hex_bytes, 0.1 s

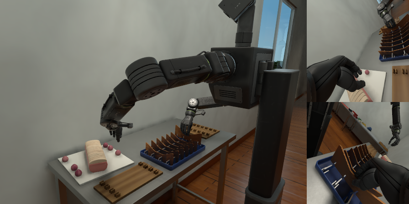R 228 489 1223, -2 100 -5, -49 -5 -87, 0, tips 13 33 104, 18 47 105, 4 45 105, -11 40 101, -23 43 91. L -154 377 884, -1 97 26, 3 26 -97, 16, tips 13 -25 105, 18 -54 105, 4 -54 105, -11 -54 102, -24 -55 92. Base. Camera 572, 0 23 97, 100 -2 0

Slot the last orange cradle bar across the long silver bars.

80080380C800800800FFF800800800800800800800800800800800800800800800800800800800800800CDD800800800800800800800800800800800800800800800800800800
